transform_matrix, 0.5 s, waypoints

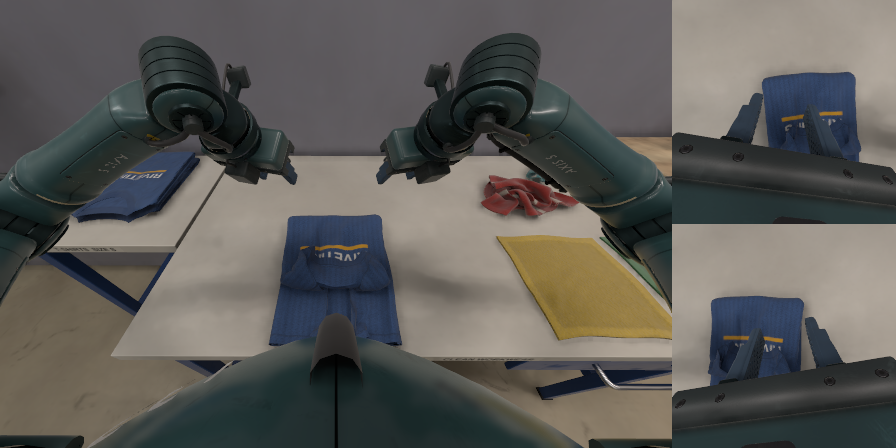R 459 -110 1059, 56 16 -81, 27 -96 0, 48. L 461 108 1057, 57 -15 -81, -26 -96 -1, 48. Base. Head 0 46. Camera 110 0 1288, 70 0 -72, 0 -100 0
right matrix: 0.782 0.267 0.563 0.459 0.215 -0.964 0.159 -0.110 0.585 -0.004 -0.811 1.059; gripper: 0.048
left matrix: 0.782 -0.263 0.565 0.461 -0.216 -0.965 -0.150 0.108 0.585 -0.005 -0.811 1.057; gripper: 0.048
base: 0.000 0.000 0.000
head: 0.001 0.798

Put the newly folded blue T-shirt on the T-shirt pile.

right matrix: 0.853 0.174 0.492 0.552 0.144 -0.985 0.098 -0.094 0.502 -0.013 -0.865 0.891
left matrix: 0.849 -0.185 0.494 0.552 -0.161 -0.983 -0.092 0.088 0.503 -0.002 -0.864 0.888
head: -0.001 0.798
